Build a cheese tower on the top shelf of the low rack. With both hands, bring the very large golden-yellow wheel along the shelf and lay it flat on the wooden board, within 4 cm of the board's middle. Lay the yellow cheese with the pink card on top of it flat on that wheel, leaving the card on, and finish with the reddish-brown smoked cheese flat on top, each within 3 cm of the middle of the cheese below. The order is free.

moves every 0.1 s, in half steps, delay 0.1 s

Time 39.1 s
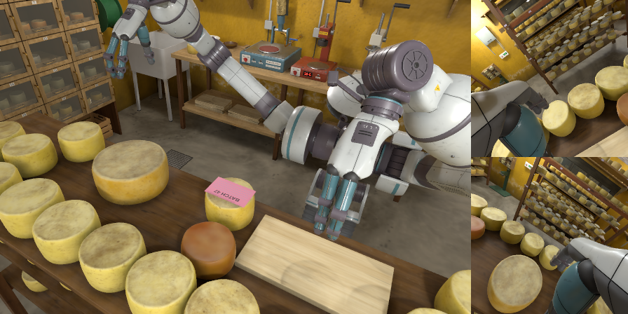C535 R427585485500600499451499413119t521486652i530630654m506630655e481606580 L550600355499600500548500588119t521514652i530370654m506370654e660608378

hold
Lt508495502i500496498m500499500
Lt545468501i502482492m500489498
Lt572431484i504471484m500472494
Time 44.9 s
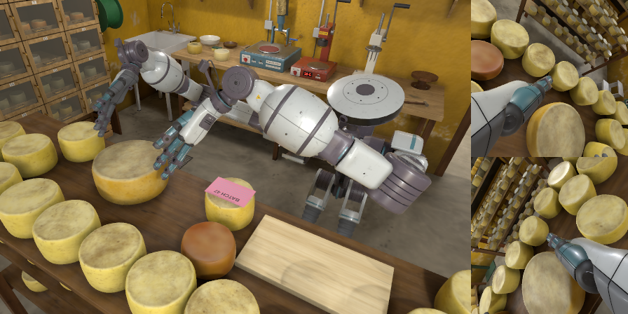C535 R416621479555530422427562473034t572628592i538675623m506689626e467664592 L455614439424540551517437575032t573372592i537328626m506311626e600617394

R488466475518500481500 L468506531509490508500e497464530
R494472480515500487500 L477506525507492507500i500500499e498464528
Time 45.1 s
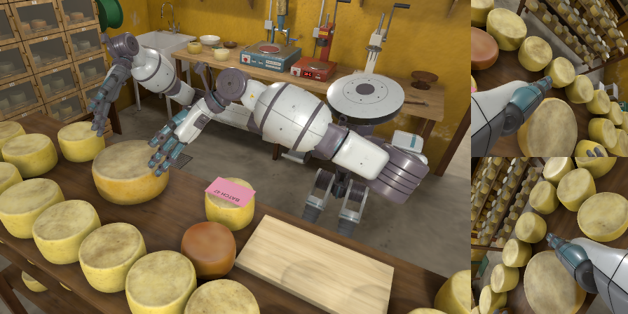C535 R414617476558530425433571477034t572628592i538675623m506690626e460663578 L450615444420534550518434573034t572372592i537326623m506311626e599613397

R497480489510500493500 L486502515e502474518
L495500506e500488508
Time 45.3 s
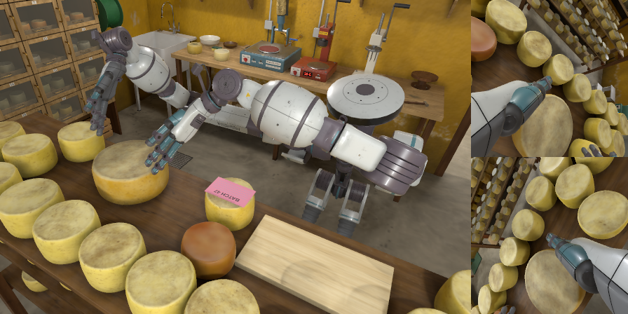C535 R413613473560532427438576482034t572628592i538675623m506690626e456661566 L446615447418530548517433572033t572372592i537327625m506311626e598608401

R501496501500500500500 Li501495494
hold
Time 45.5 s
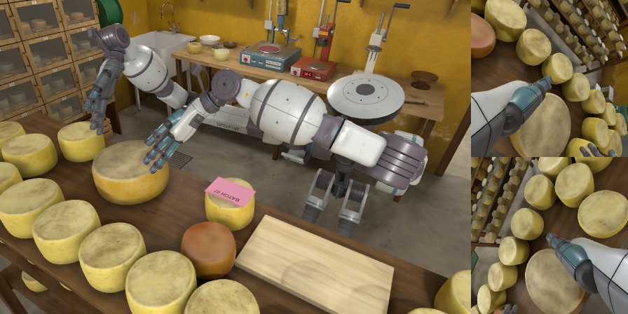C535 R413613473560532427438577483034t572628592i538675623m506690626e456661565 L446615447418530548518433572032t572372592i537329627m506311626e598608402

hold
R497504506501496496500 L504504501501500499500
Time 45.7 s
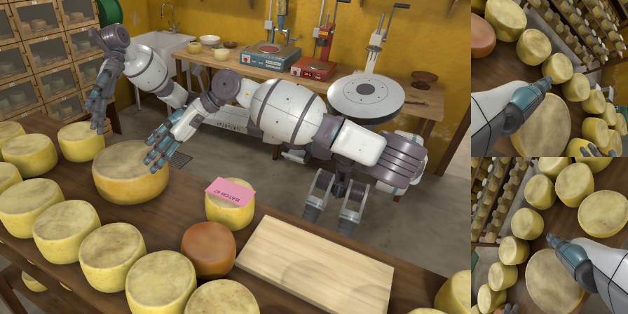C535 R413613473560532427438577483034t572628592i538675623m506690626e456661565 L446615447418530548517433572033t572372592i537326624m506311626e598608402

R498510514503490489500 L507512504506502497500e507494498
R500534517504488487500 L506538505507504496500i500500499e513490498
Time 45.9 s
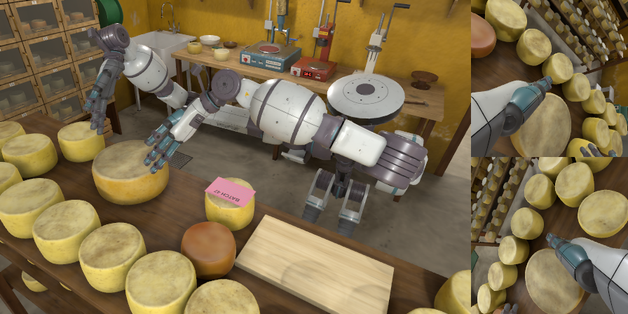C535 R413613474563531428441579482034t572628592i538675623m506690626e456661564 L447616447418530549517432571034t572372592i537326623m506311626e599607401

R502564513503490489500 L504566507504502496500e508504491
R502580507501494493500 L500582508503502497500i500500499e500522483
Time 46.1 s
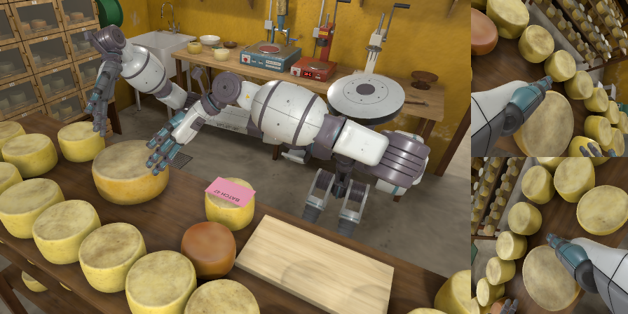C535 R413616475566529431445581481034t572628592i538675623m506690626e456662565 L447619448419530550517430569033t572372592i537326624m506311626e600607401

R501582501 L496584507i501495494e497526483
R503572497 L494572503e490532485
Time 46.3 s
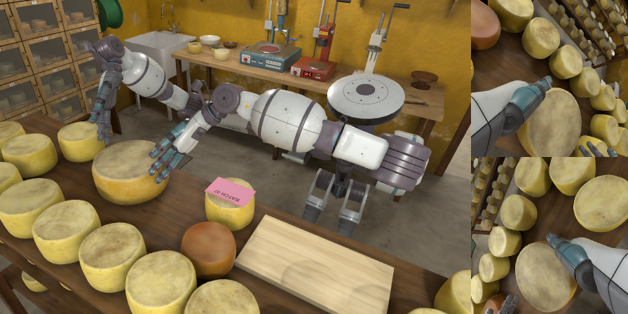C535 R414625476569527433448583480034t572628592i538675623m506690626e458664571 L447628449419530551517429569032t572372592i537329627m506311626e600609399

R507558496 L497558503e487536485
R507542496 L497542506i500496495
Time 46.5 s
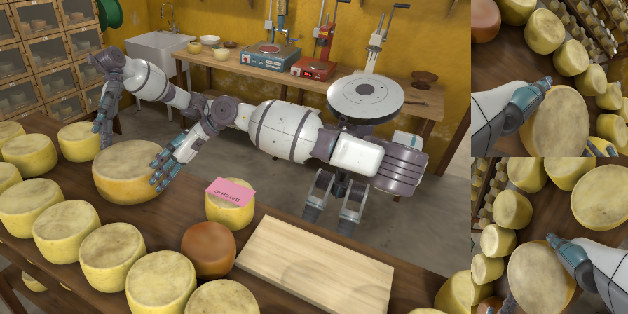C535 R414633476569527433448583480034t572628592i538675623m506690626e460665578 L447636449420530551517429568033t572372592i537327625m506311626e599613398

R507534496 L495534506
R510522493 L490520510i500500499
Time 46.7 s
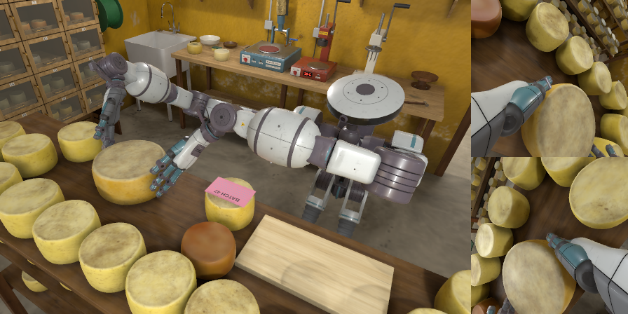C535 R415638475569527433448583480034t572628592i538675623m506690626e462665582 L446641450420530551517429568034t572372592i538326623m506311626e598616396

R514508488 L486508515
R518500484 L482502516i500500499
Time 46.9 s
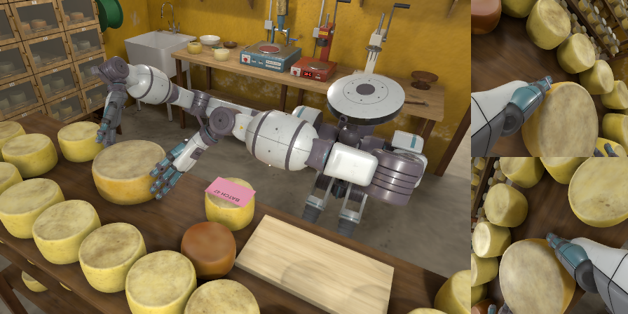C535 R416640474569527433448583480034t572628592i538675623m506690626e463665584 L445644451420530552517429568033t572372592i537326624m506311626e597617397

R518500484i500501498 L482500516i500496494
R519500482i500501498 L478500520i501496495
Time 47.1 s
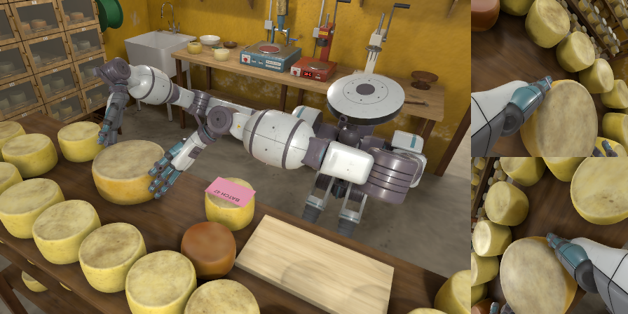C535 R418640472568528433447583481035t572628592i537677620m506690625e463665584 L444644452419531550516429569034t572372592i537325623m506311626e594616399

R521502478i500499500 L475502523i502497496
R523502475498496496500i500495505 L475502523i501503503e479504516
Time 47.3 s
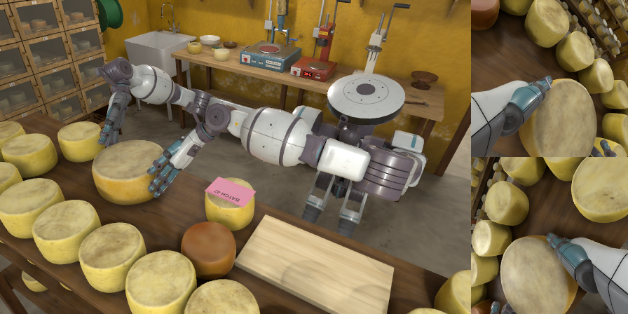C535 R419640472567529432446582482037t572628592i537679618m506691624e463665585 L442644453419532549515430569036t572372592i536322619m506309624e593616400

R527502471i501495505m500497504 L474504525i502504503m500504505
R530502468i501494505m500495506 L470504529i502505504
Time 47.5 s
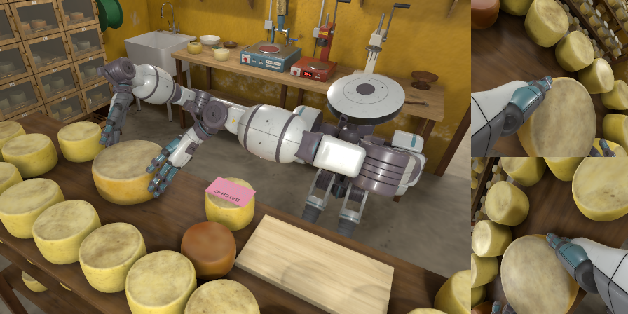C535 R420640470565531431444582484039t572628592i537681615m506693621e463665585 L441644455418534547512430571039t572372592i536319615m506306620e591614404

R532504467 L467504535i503505504
R527504471i502492508m501492510 L471504533i504507506m501506508
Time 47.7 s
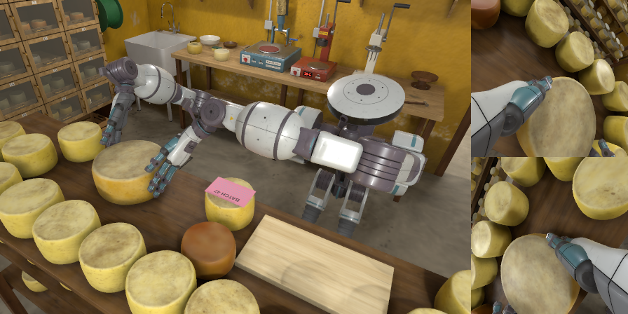C535 R422640469564533431443581486041t572628592i536684611m506695618e463665585 L440644455418535546511431571041t572372592i536317612m506304618e589614405

R521502475i502491509m501488515 Li504508508
Ri502489512 Li503510512m500512515
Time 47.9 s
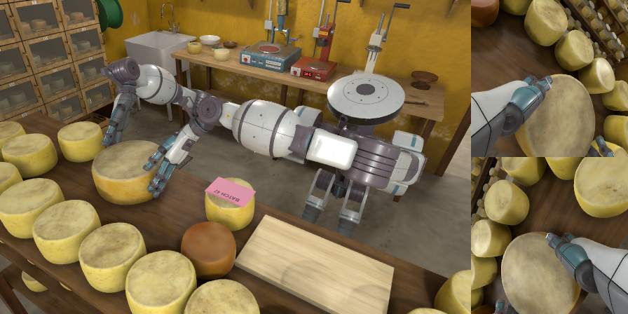C535 R423641468563534431443581487043t572628592i537686607m506698615e463665584 L438644457418536545509431572045t572372592i537314605m507300612e588614407

Ri503488515m501486517 Li503513515m500513518
Ri503486517m501485519 L486500520509514511500i503513517m499515520
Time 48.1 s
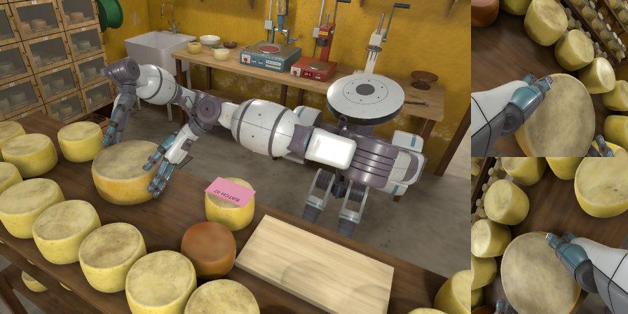C535 R423641468563535431443581488043t572628592i537685606m506698615e463665584 L437644457418536545509431572045t572372592i538313604m507300611e587614407

R522500480m502483520 L484498523i503516519m499517522
R526498475i503486518m501482521 L480498530i503516520m499518522
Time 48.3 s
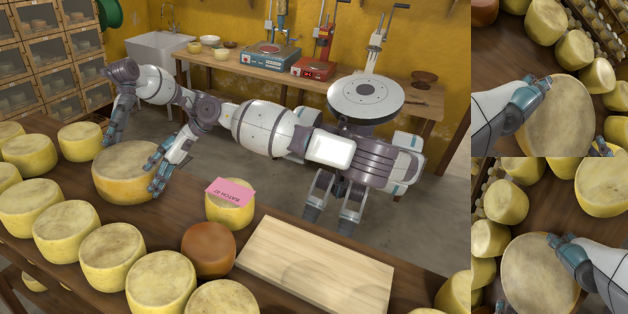C535 R423641468563535431443581488043t572628592i537685607m506698615e463665584 L437644457418536545509431572044t572372592i538314605m507300612e587614407

R532498472i502485519m501479523 L476498535m499520524
R534496469i502482521 L474496539i504517522m499522525
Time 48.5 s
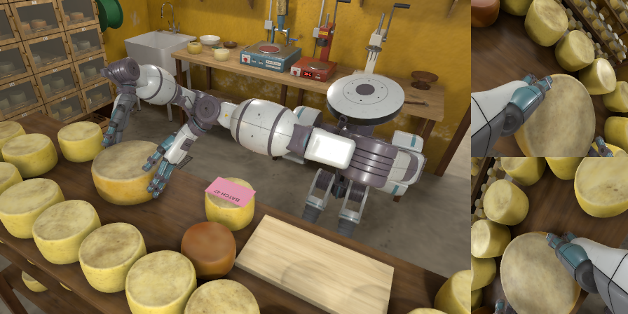C535 R423641467563535431442581489043t572628592i538685606m506698615e462665583 L437644456418537544507431572045t572372592i537314605m507300611e586613409

R534496469i503482522m501477525 L476496540i504518524m499524528
Ri503480524m502475527 L478494537i504521526m499526530
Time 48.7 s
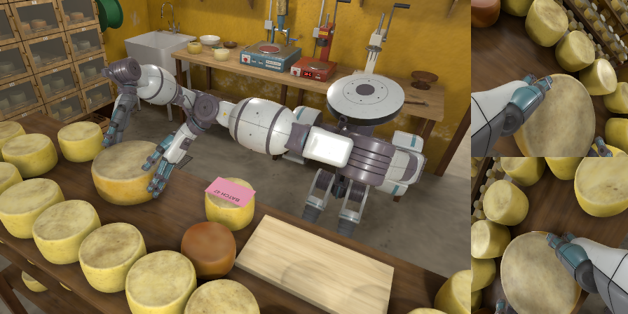C535 R423641466562536430442581490044t572628592i537686606m506698614e462665583 L436644457418538543506431573045t572372592i537313604m506300611e586613409

R533494474i503479525m502473529 Lm500528531
Ri504478526m502472530 L480494539i505523527m500529532
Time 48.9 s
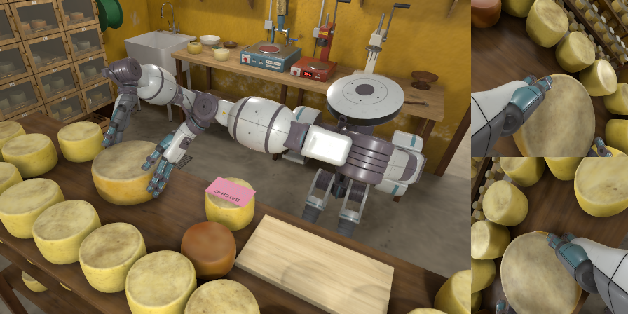C535 R423641466561537430441580491043t572628592i537686606m505698614e462665583 L436644457417538541505432573045t572372592i536313605m505300611e586613410

R532492475i504477527m503470531 Li506524528m501531533
Ri504476527m503470531 L480492542i506525529m501532533
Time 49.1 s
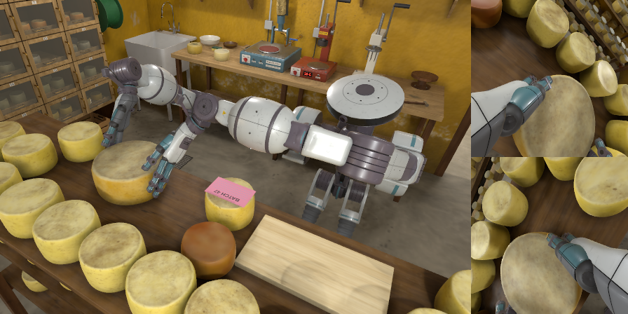C535 R423641466561537430441581492043t572628592i537686607m505698615e462665583 L436644456417538541504432573045t572372592i536313606m505301612e586612410

R535492475i504475527m503468531 Li507527529m501533534
Ri505475527m503466532 L479490543i507527529m501534534
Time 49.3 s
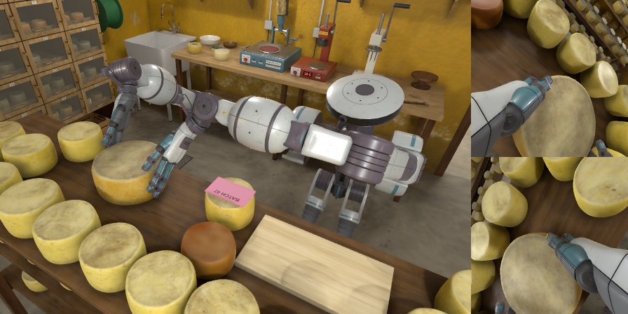C535 R423641466561537430441581492042t572628592i537685609m505697616e462665583 L436644456417539540504432573044t572372592i536314608m505302614e586612410

R536490474i505474528m503468530 Li508528529m502535534
Ri505472528m504467531 L477488547i508529529m502537534
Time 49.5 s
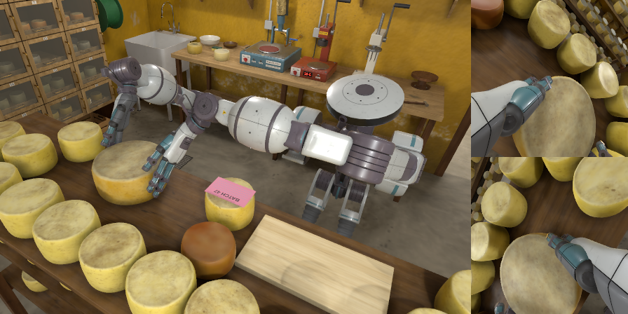C535 R423641466560537430441581492042t572628592i537685610m505696617e462665583 L436644456417539540503432573043t572372592i536315609m505303615e586612410

R539486473i505471529 L477486547i508529529m502538534
R540484472i505469530m504466531 L479484546i509530529
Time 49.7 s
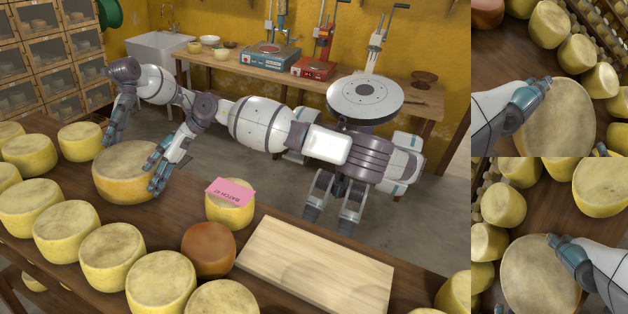C535 R422641467560537429441581493041t572628592i537684610m505696618e462665583 L436644456417539540503431573042t572372592i536316610m505303617e586612410

R543480469m504465531 L480480544i509531529m503540535e491532483
R546474469i506468530m505464532 L482474546i510531529m503537532
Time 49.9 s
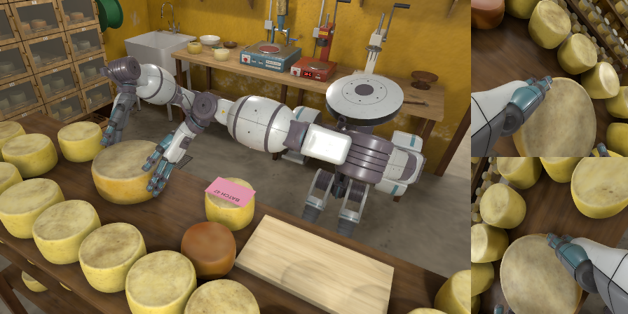C535 R422641467560537429442581493041t572628592i537684611m505695618e462665582 L436644456417539540502431572041t572372592i536317612m505305618e586612410

R544468470m505463532 L483466544i510532529
R543462472i507467531 L484462546i510532529m504537532
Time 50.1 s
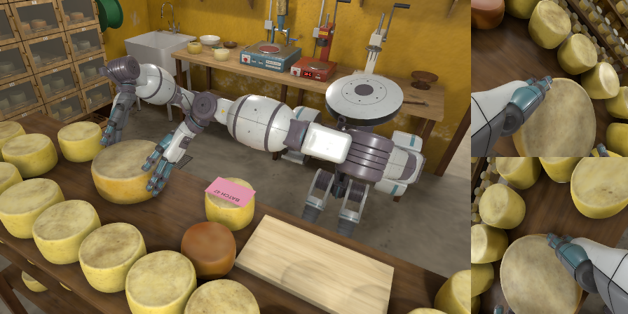C535 R421640467560537429442582494041t572628592i536684611m504695618e461665581 L436643455417539540502431572040t572372592i536318613m505305619e586611411

R545458473i507466531m506463532 L487460543i510533529
R546456472i507466531 L488458541i510533528
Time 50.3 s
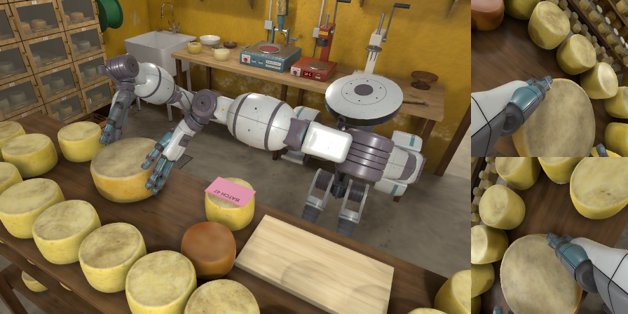C535 R421638467560537429443582495040t572628592i536683612m504695619e460665579 L436641455417539540502430572039t572372592i536319614m505306620e586610411

R543458472i507466531m507463531 L488458541i511533528m505537531
R543460472i508466530m507463531 L488460541i511533528
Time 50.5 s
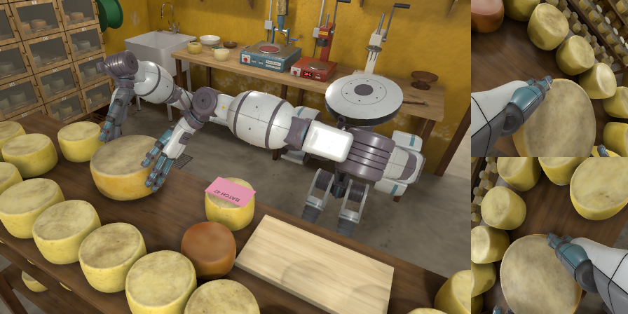C535 R421636468560537429443582495040t572628592i536683612m504694620e460665578 L436639455417539541502430571039t572372592i536319615m505307621e587610411

R543466472i508466530 L487468540i510534528
Rm508464530 Li510534527m504537530
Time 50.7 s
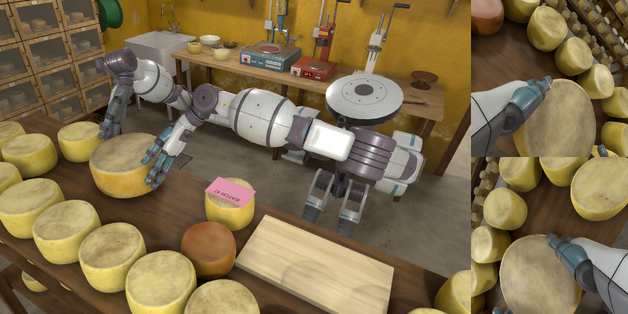C535 R421634468561537429444582495039t572628592i536682613m504693621e459665576 L436637455417539541502430571038t572372592i537320616m506307621e587610411

Ri508466529 L486482544m504537530
hold
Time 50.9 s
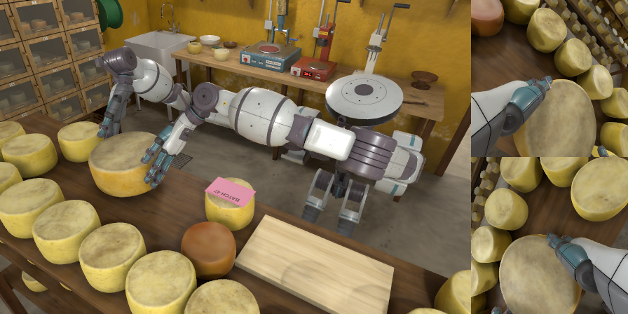C535 R420633468561537429444582495039t572628592i537682614m505693621e459665576 L437636454417539541502430571037t572372592i538321618m507308623e587609411

Li509534526
R546478472i508465529 Lm503536529
R547468470 L484472546
